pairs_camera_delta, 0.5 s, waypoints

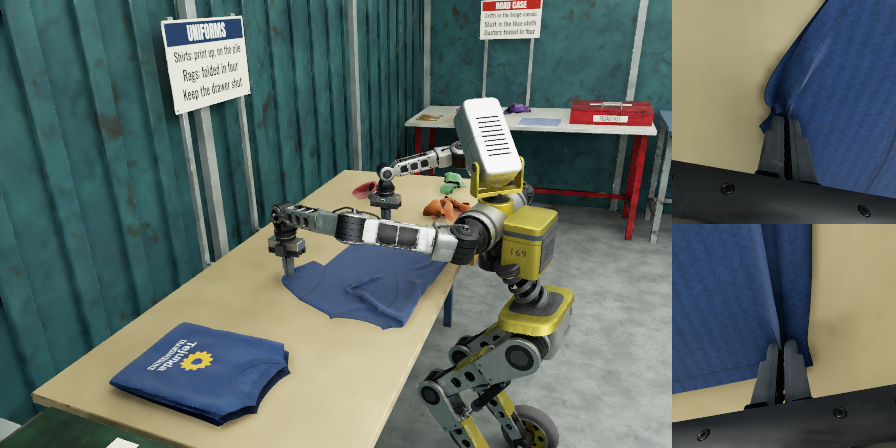R 194 -1 2088, 4 93 38, -89 -14 44, 4. L -151 158 1736, 5 93 37, 88 13 -45, 3. Base. Camera 1620, -5 -93 -37

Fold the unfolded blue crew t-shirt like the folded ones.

R: position x=+9 y=-10 z=-9 rotation rx=-0.6 ry=+0.3 rz=-0.7 grip=-4 | L: position x=+22 y=-33 z=-28 rotation rx=-0.6 ry=+0.2 rz=-0.4 grip=-3 | base forward=+0 left=+0 turn_left=+0.0
